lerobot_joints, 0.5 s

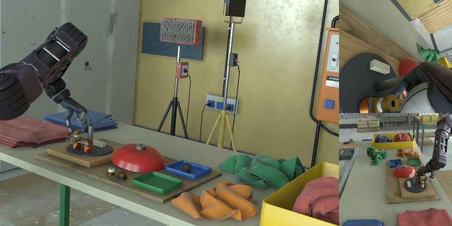R joints 119 -8 -133 86 100 -80 115, 503 5 103, -17 -20 -96, 77 -64 0, 13, tips 13 22 104, 13 56 105, 6 38 53, -9 36 47, -18 35 43. Torso joints 565. Base. Camera -644 -1061 505, 84 51 -20, 53 -84 7
{"j1.pos": 118.7, "j2.pos": -8.0, "j3.pos": -133.5, "j4.pos": 85.7, "j5.pos": 100.1, "j6.pos": -80.1, "j7.pos": 115.4, "grip.pos": 16, "thumb_x.pos": 13.2, "thumb_y.pos": 21.7, "thumb_z.pos": 104.1, "index_x.pos": 13.1, "index_y.pos": 56.1, "index_z.pos": 105.4, "middle_x.pos": 5.6, "middle_y.pos": 38.0, "middle_z.pos": 52.7, "ring_x.pos": -9.0, "ring_y.pos": 35.8, "ring_z.pos": 46.8, "little_x.pos": -18.4, "little_y.pos": 34.9, "little_z.pos": 43.0, "t1.pos": 564.7, "forward.pos": 0.0, "left.pos": 0.0, "turn_left.pos": 0.0}

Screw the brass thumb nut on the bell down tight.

{"j1.pos": 116.0, "j2.pos": 13.9, "j3.pos": -124.3, "j4.pos": 111.5, "j5.pos": 61.4, "j6.pos": -62.1, "j7.pos": 85.0, "grip.pos": 24, "thumb_x.pos": 13.2, "thumb_y.pos": 17.0, "thumb_z.pos": 104.1, "index_x.pos": 13.6, "index_y.pos": 60.3, "index_z.pos": 105.4, "middle_x.pos": 5.6, "middle_y.pos": 37.5, "middle_z.pos": 56.7, "ring_x.pos": -9.0, "ring_y.pos": 34.8, "ring_z.pos": 49.3, "little_x.pos": -17.9, "little_y.pos": 33.9, "little_z.pos": 45.0, "t1.pos": 564.4, "forward.pos": 0.1, "left.pos": 0.0, "turn_left.pos": 0.0}
